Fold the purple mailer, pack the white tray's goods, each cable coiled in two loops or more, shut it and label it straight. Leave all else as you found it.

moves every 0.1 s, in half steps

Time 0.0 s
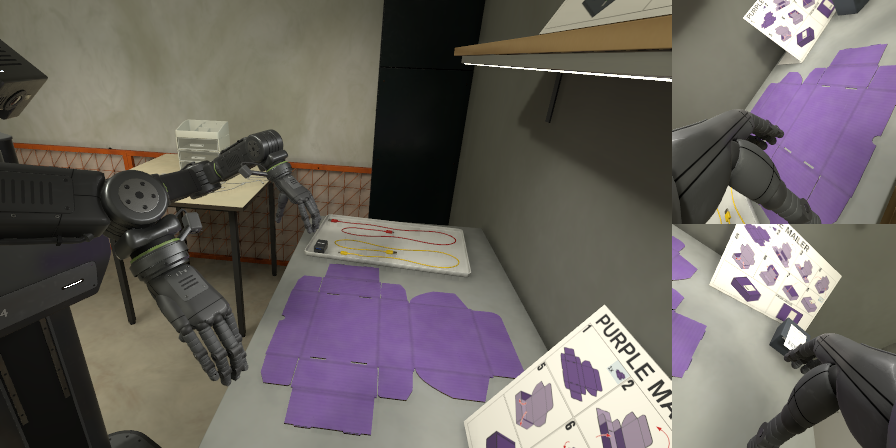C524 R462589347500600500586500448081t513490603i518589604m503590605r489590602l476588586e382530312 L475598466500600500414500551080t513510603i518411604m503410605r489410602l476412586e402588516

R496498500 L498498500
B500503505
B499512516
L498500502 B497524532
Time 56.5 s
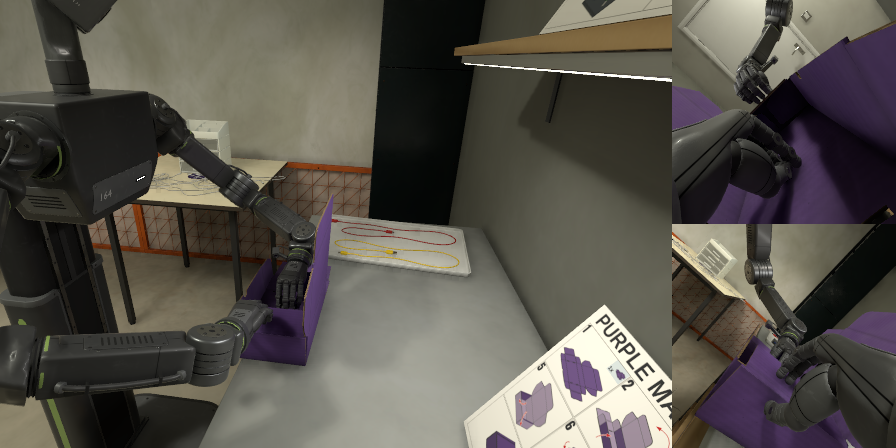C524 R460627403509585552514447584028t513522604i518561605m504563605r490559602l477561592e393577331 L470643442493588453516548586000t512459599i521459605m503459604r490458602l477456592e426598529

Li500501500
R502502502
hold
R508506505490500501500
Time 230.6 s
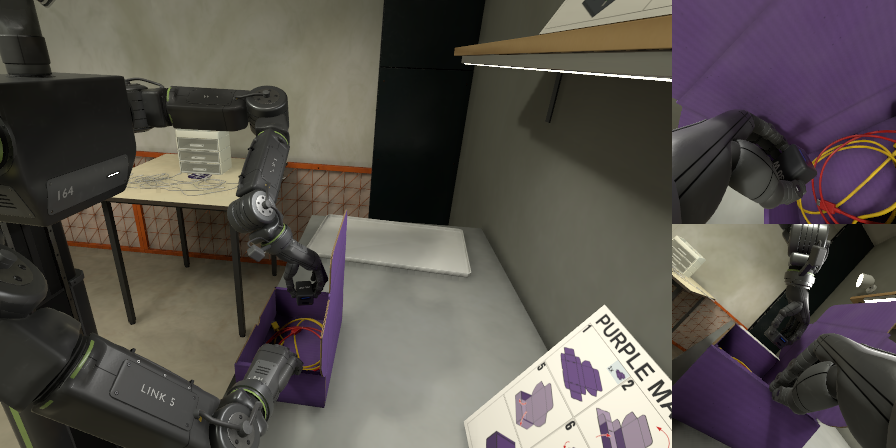C524 R478625375518576563520435573000t511538603i517542606m504545605r489542603l477544592e418555322 L485615414500600501401500483029t513482604i518440605m503440605r490440602l477441592e459534480

L515570433498486498500
L511584467
L507582488
Rt505512495i501490496m500493498 L504558498
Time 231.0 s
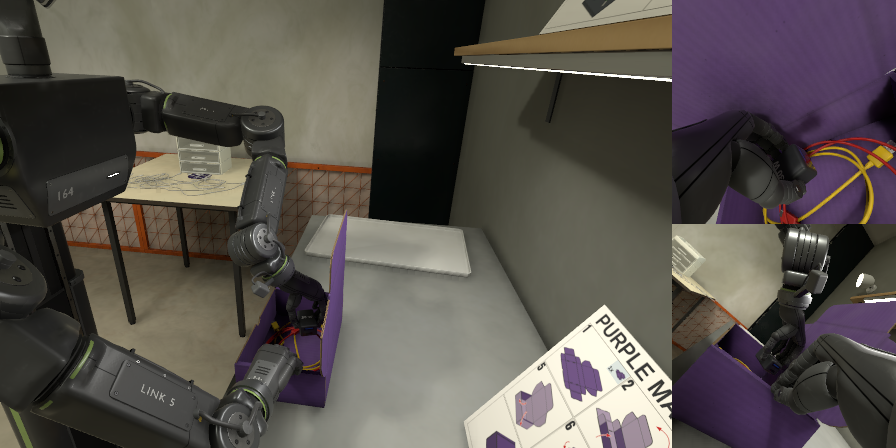C524 R478625375518576563520435573000t510538603i516542605m504545605r489542603l477544592e417555322 L487628408500600500402500479029t513482604i518440605m503440605r490440602l477441592e458544469

Rt503502499i502496499m500496500 L502532502
Rt503499500i502498500
Rt502499499
hold
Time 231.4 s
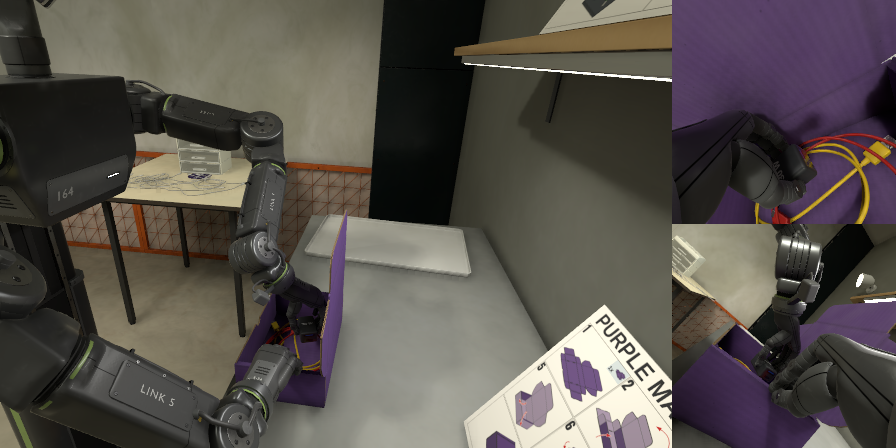C524 R478625375518576563520435573000t511535603i518541605m503545605r489542603l477544592e417555322 L487630408500600500402500479029t513482604i518440605m503440605r490440602l477441592e457547468

hold
Ri500498500r500496500l500496500
hold
L502500506e500496496
Rt501502500 L504500506
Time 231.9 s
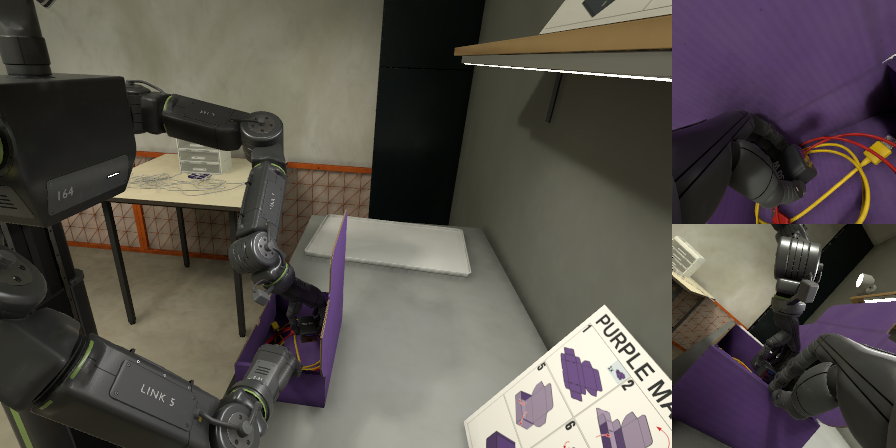C524 R478625375517576563520435573000t511535603i519542605m504545605r489539603l476540592e418555322 L487630408500600500402500479029t513482604i518440605m503440605r490440602l477441592e457547468

L504500506
Rt501502500
hold
hold
Ri499497499 L500518502
